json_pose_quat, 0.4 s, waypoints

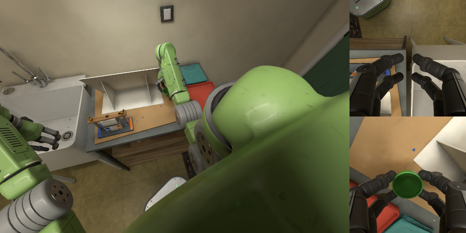R 534 -399 141, 5 0 -100, 97 24 5, 34, tips 19 -25 146, 18 25 146, -18 25 146, -18 -25 146. L 572 196 223, 0 1 -100, 49 87 1, 13, tips 18 15 147, 18 -15 147, -18 -15 146, -18 14 147. Base. Camera 85 -49 732, 39 -37 -84, -68 -73 0
{"right": {"position": [0.534, -0.399, 0.141], "rotation": [0.020, 0.615, 0.788, 0.016], "gripper": 0.034, "thumb": [0.019, -0.025, 0.146], "index": [0.018, 0.025, 0.146], "middle": [-0.018, 0.025, 0.146], "ring": [-0.018, -0.025, 0.146]}, "left": {"position": [0.572, 0.196, 0.223], "rotation": [0.001, -0.255, -0.967, -0.004], "gripper": 0.013, "thumb": [0.018, 0.015, 0.147], "index": [0.018, -0.015, 0.147], "middle": [-0.018, -0.015, 0.146], "ring": [-0.018, 0.014, 0.147]}, "base": [0.000, 0.000, 0.000]}

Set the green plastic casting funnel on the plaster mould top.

{"right": {"position": [0.560, -0.255, 0.190], "rotation": [0.019, 0.617, 0.787, 0.017], "gripper": 0.019, "thumb": [0.018, -0.016, 0.143], "index": [0.018, 0.011, 0.142], "middle": [-0.018, 0.010, 0.142], "ring": [-0.018, -0.010, 0.142]}, "left": {"position": [0.572, 0.197, 0.223], "rotation": [0.001, -0.255, -0.967, -0.003], "index": [0.018, -0.014, 0.147], "middle": [-0.018, -0.014, 0.146]}}
